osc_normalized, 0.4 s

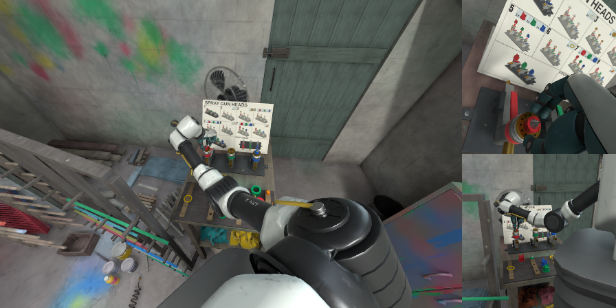R 611 -347 973, -1 0 -100, 41 -91 0, 30, tips 15 24 124, 24 69 126, 6 69 125, -10 40 66, -21 39 59. Base. Head -40 45. Camera 57 -55 1538, 54 -45 -71, -64 -77 0

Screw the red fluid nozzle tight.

[0.002, 0.000, 0.000, 0.009, 0.002, 0.996, 0.37, 0.000, 0.000, 0.000, 0.000, 0.000, 0.000, 0.000, 0.000, 0.000, 0.000, 0.000, 0.000, 0.000, 0.000, 0.000, 0.000, 0.000, 0.000, 0.000, 0.000]
